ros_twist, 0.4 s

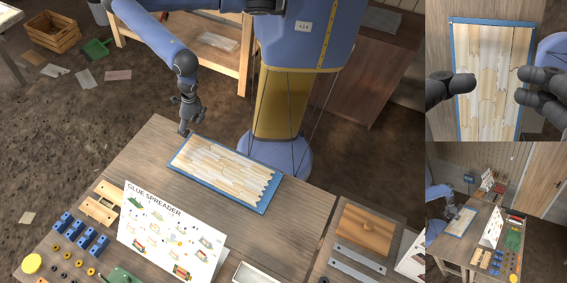R 459 -505 210, -1 0 -100, -89 46 0, 45, tips 0 -34 159, 15 33 160, -15 33 160. Base. Camera 1330 -368 1326, -58 -3 -81, -4 100 -1

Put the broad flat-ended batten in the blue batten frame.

twist: {linear: {x: -0.001, y: 0.001, z: 0.002}, angular: {x: 0.00, y: 0.00, z: 0.00}}
gripper: {position: 0.046}
thumb: {thumb_x: 0.000, thumb_y: 0.000, thumb_z: 0.000}
index: {index_x: 0.000, index_y: 0.000, index_z: 0.000}
middle: {middle_x: 0.000, middle_y: 0.000, middle_z: 0.000}
cmd_vel: {linear: {x: 0.000, y: 0.000}, angular: {z: 0.000}}
